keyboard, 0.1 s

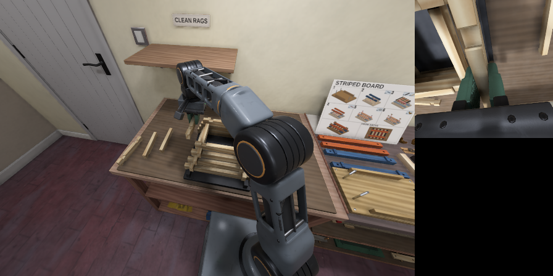R -55 376 446, 0 100 1, -98 0 20, 15. Base. Camera 1398, 0 74 67, 100 0 0

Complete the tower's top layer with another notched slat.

> d15 r3 s9 x14
